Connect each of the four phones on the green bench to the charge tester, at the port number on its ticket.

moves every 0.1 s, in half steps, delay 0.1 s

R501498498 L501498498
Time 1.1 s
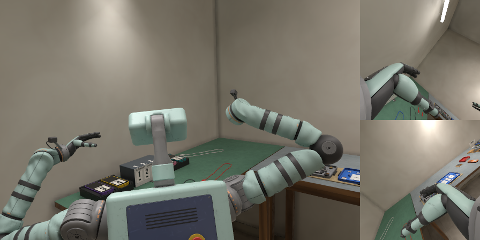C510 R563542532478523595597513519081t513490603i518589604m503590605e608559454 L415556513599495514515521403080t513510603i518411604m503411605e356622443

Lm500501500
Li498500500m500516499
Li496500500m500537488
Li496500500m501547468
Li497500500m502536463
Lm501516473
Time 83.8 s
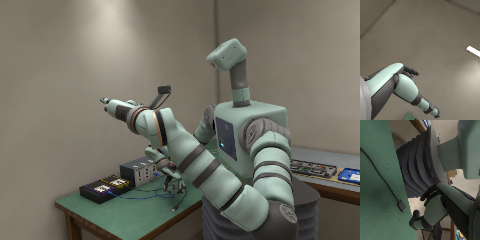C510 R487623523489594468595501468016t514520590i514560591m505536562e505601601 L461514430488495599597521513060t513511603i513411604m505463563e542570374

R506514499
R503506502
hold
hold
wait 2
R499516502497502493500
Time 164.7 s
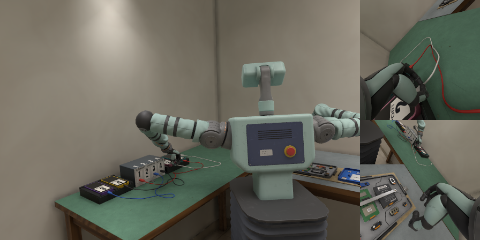C510 R672604642498600495408500538018t514518590i514560592m506537562e723568572 L487628634504600496435500424000t518469591i516457592m505463555e457548558

Lt499485491i503515489
Lt499484490i503515488m500500499
hold
Lt500483489i504516487
hold
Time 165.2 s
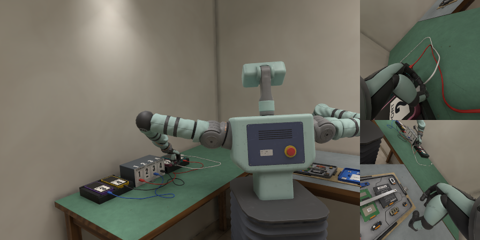C510 R672604642498600495408500538018t514518590i514560592m506537562e723568572 L487629634504600496435500424000t518469591i516457592m505463554e457548558

Lt499484490i503515488m500499499
L488498506t499487493i503512491
L493498503t498490494i502510493
L497498498t498491495i501508494
L500496497t498493496i501507495
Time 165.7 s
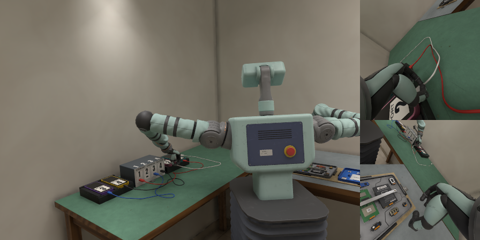C510 R671604642498600495408500538018t514518590i514560592m506537562e723568572 L488629634504600496435500424000t517469591i516457592m505462553e457548558

L504496495t498494497i501507496
L505496494t498495498i499505497
Lm500501501
Li497504497
Lt499496498i498503498
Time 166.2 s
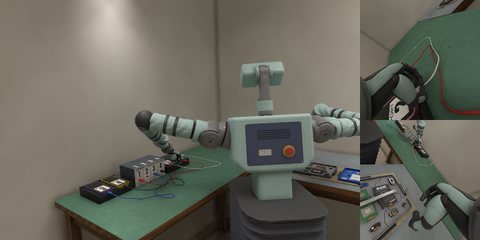C510 R671604643498600495408501538018t514518590i514560592m506537562e723568572 L488629634504600496435500424000t515470591i518457592m505462553e458547558

Lm500500502
hold
Lm500500503
Lm500500502
L498496499t500498498i500500498m500500502
Lt500501499i499495499m500499503
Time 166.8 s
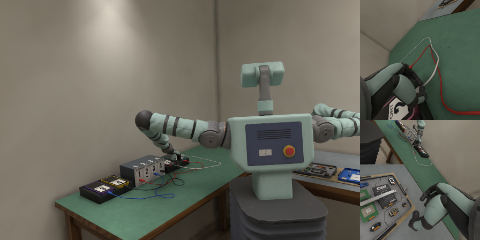C510 R671604642498600495408501538018t514518590i514560592m506537562e723568572 L488629633504600496435500424000t514470591i516457592m505463556e458547558

Lt500503499i499492499m500501506
L501490498t500504500i499492500m500502504
L504472495t500504500m500501503
L509452501
L513436529502496504500t499507500i499494500
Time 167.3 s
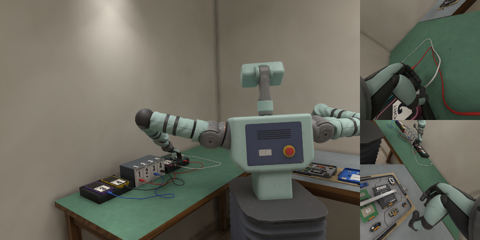C510 R671604643498600495408501538018t514518590i514560592m506537562e723568572 L489625633504600496435500424005t515474590i515448592m505464562e458545557

L516434561506490509500t499508502i499493500
L515456592508486513500t499506501e494550553
L513478615508484516500t500502500e499568580
L510490626510480517500e511572597
L510496626512478518500t500500499
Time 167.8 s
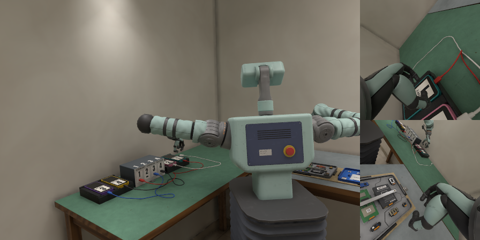C510 R671604642499600495408501538018t514518590i514560592m506537562e723568572 L492613657493600501444497417016t514481591i514441592m505464562e458552567

L512500624513480519500
L513500623514480522500
L511508621512480521500
L512516617512482518500
L510524603509486514500
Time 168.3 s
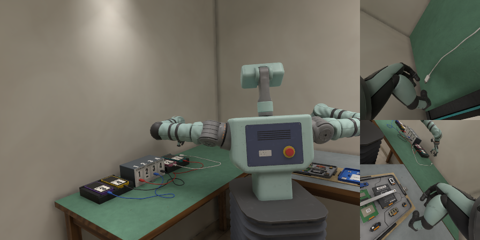C510 R671604642499600495408501538018t514518590i514560592m506537562e723568572 L494615692475597508462498408016t514481590i514440592m505464562e469567595

L506532583509490511500
L505536555507494507500
L503534530504496505500e543516529
L499526512
L499516502
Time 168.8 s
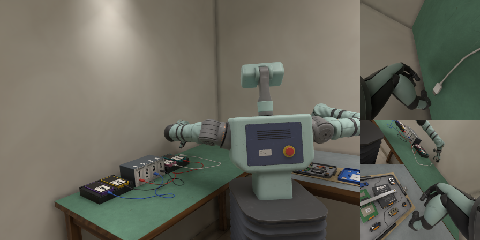C510 R671604643498600495408500538018t514518590i514560592m506537562e723568572 L496623709468594510469499405016t514481590i514440592m505464562e485575611

L500510497
hold
hold
L500498497
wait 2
L498518496
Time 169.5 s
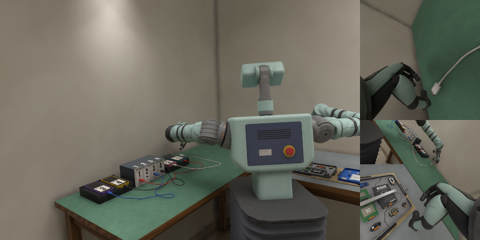C510 R671604643498600495408501538018t514518590i514560592m506537562e723568572 L496625709467594510469499405016t514481590i514440592m505464562e486576611

L498538496500498500500
L500544497
L498540496
L500532497
L500520497t500497500i500503500
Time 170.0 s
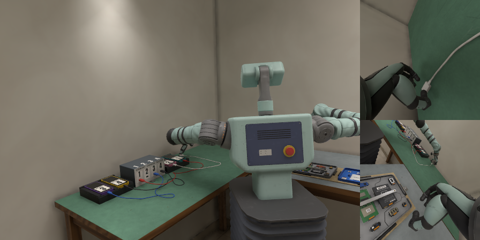C510 R671604643498600495408501538018t514518590i514560592m506537562e723568572 L495635709467594509470499405016t514481590i514440592m505464562e488580612

L500508497t501495500i501505500
L500502497i501505500
Li501505500
Li500505500
Lt500499500
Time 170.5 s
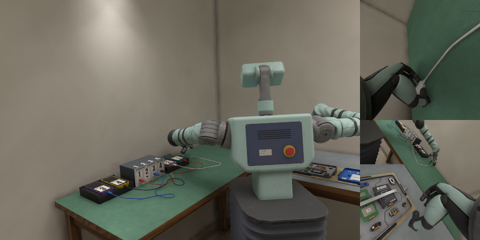C510 R671604642498600495408500538018t514518590i514560592m506537562e723568572 L495638709467594510470500405009t515476590i515445591m505464562e489582612

Lt500498500i500504501
Lt500501500i500501500
Lt500497498i501504498m500500498
Lt501493496i502507496m500500497
Lt501491496i502508496
L501496496t501490496i501509496m500500497
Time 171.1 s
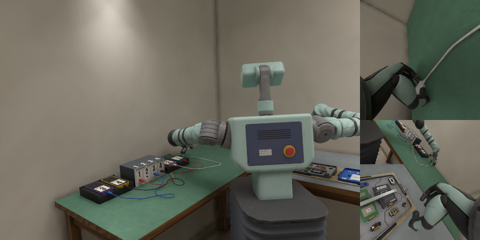C510 R671604643498600495408500538018t514518590i514560592m506537562e723568572 L495638709467594510470500405006t515475589i515449590m505464561e489582612

L503478492t501487494i502513493m500500497
L508454489t501488495i502512494
L526434474500502500500t501491497i502509496m500500497
L544424456500504500500t500493498i501507497
L560428437500506500500t500492497i500509496m500500497
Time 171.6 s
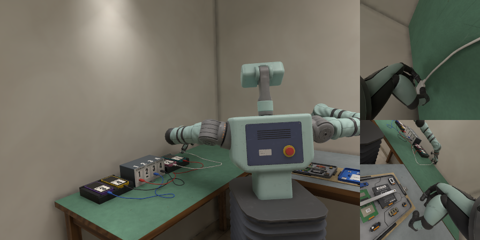C510 R671604643498600495408501538018t514518590i514560592m506537562e723568572 L498630707467594510469499405005t515474590i516449591m505464557e485578610

L572440424498508499500t501490496i501510495
L576454415498508499500t501488494i502512493m500499498e470470473
L569462407498508499500t502486493i503513492e472470475
L545468400498510499500t502485492i503515491m500499499
L513472396498510499500t502484492i503515490
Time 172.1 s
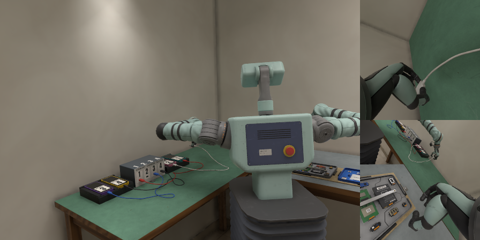C510 R671604642498600495408501538018t514518590i514560592m506537562e723568572 L516615686468594513463500407005t515474590i515449592m505463553e475569602

L460476412498510499500t502483491i504516490
L413482432497510498500
L390486450497510498500
L383490460498510499500
L384492459500510500500t501485492i503515491
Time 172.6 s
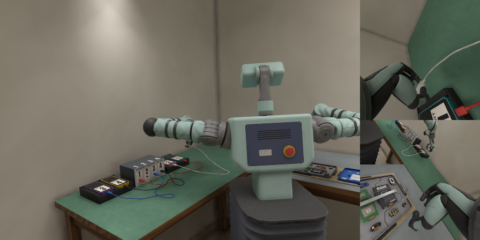C510 R671604642498600495408500538018t514518590i514560592m506537562e723568572 L503610665470594516454500411006t516474590i515449592m505462553e461558580

L389492452500510500500t501487494i503513493
L396494440500510500500t500488495i502512494
L405496427499510502500t500492497i502508496
L422498409499510502500t500491496i502509495
L440498398500510500500t500489495i502511494
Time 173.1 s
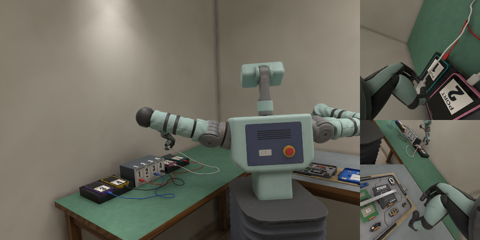C510 R671604642498600495408500538018t514518590i514560592m506537562e723568572 L474609651471594518446500416006t515474591i515449592m505462553e459542557

L462500389500508500500t501488494i502512493
L479504382499508502500t501486493i503514492
L497508377497510500500t501485492i503515490
L512512378498510499500t501483491i503516489
L519518381498510499500
